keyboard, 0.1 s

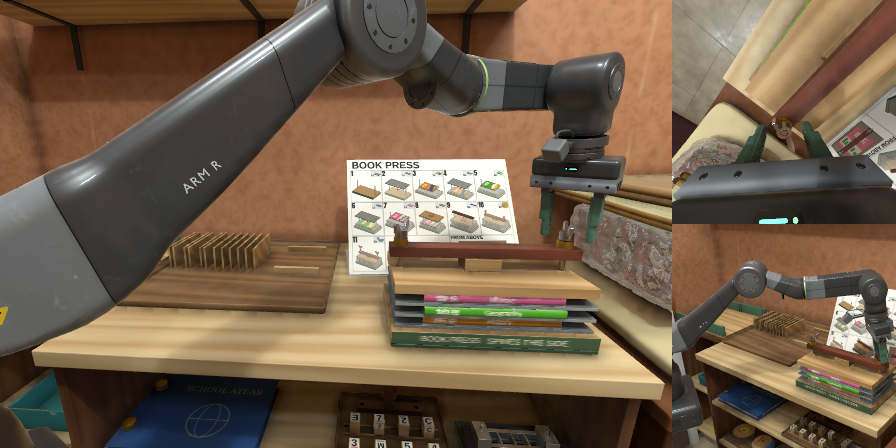R 380 147 533, 10 99 9, -67 0 74, 52. Base. Camera 1118, 0 24 97, 100 0 0

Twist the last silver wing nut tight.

> x40
